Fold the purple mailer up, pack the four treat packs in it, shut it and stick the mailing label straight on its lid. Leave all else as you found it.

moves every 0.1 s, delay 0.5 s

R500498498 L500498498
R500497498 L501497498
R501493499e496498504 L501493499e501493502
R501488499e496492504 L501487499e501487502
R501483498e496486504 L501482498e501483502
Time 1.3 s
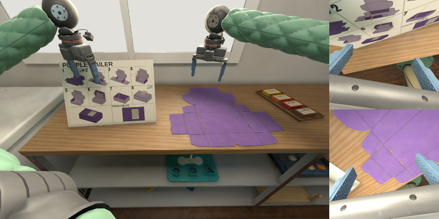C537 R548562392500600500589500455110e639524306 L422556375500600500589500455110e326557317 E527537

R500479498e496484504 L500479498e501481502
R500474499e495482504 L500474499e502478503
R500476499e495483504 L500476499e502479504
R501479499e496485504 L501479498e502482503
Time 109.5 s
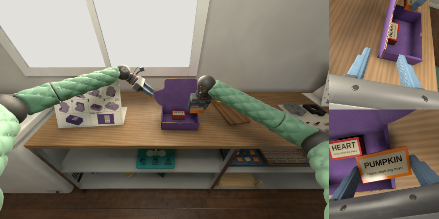C540 R548634409499597526600500503089e650605319 L482618431577564496498496400050e356575337 E500540

R498500499
hold
hold
hold
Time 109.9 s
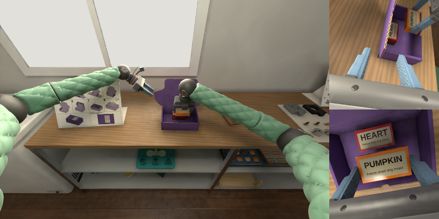C540 R526639406500597526600500498089e633613330 L482618431577564496498496400050e357575336 E500540

R501498499
R503498499
hold
hold
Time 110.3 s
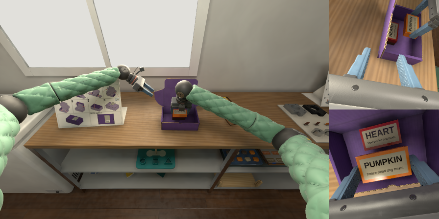C540 R525639406500597526600500498089e632613330 L482617431577564496498496400050e357575337 E500540

hold
R500516499
R500533499
R501539499e497514493
R501536499e497512494
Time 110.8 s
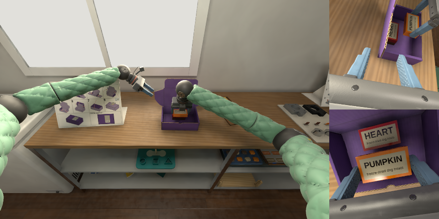C540 R525639406500597526600500498089e632613330 L482618431577564496498496400050e357575336 E500540

R501527498
R500516498500500500513
R501506499
hold
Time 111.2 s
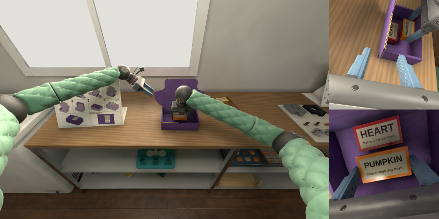C540 R525648406500597526600500498089e632616328 L482618431577564496498496400050e357575337 E500540

hold
R500495499
R500477496
R501456493
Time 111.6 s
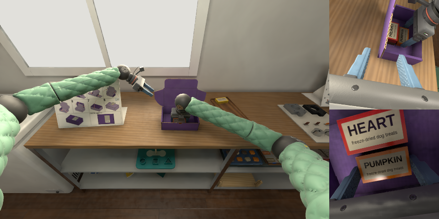C540 R525659406500597526600500498097e632620325 L482618431577564496498496400050e357575336 E500540

R506448493
R514454496500499500500e509480506
R529472503500498500500e519482497
R545488509500497500500
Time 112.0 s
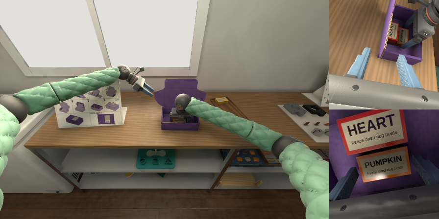C540 R525658406500597526600500498102e632620325 L482618431577564496498496400050e357575336 E500540

R553497511500497500500
R553498510500498500500
R553499510500498500500
R551500509500497500500
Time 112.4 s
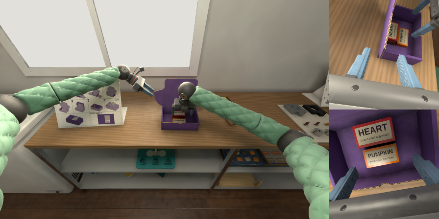C540 R530638404500596526600500499102e636613328 L482618431577564496498496400050e357575337 E500540

R551500510e523488481
R551501511500498500500
R550502514500497500500
R547502517500497500500
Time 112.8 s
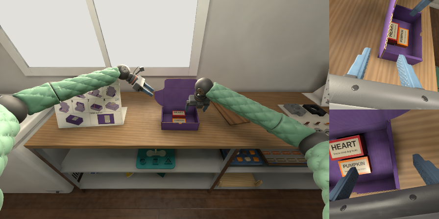C540 R555637409499597526600500503102e652606316 L482617431577564496498496400050e356575337 E500540

R544502523500498500500
R541503531501498500500
R533503537501498499500
R527503543500498499500e483499523
